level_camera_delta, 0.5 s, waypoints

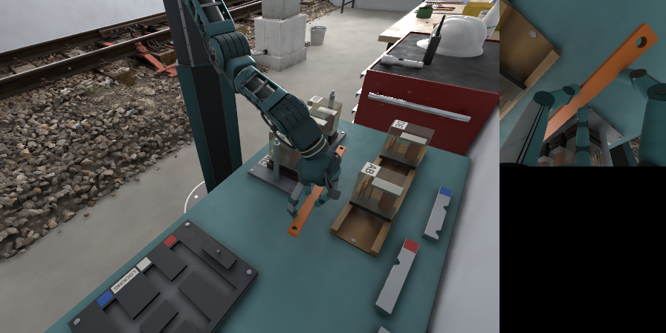R 128 495 417, 0 100 0, -93 0 38, 56, tips 0 -14 156, 54 31 152, -28 16 154. Base. Camera 589, -4 66 75, 100 6 0

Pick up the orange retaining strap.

R502439531500502499484t500528485i503502500m512493496 B500500500
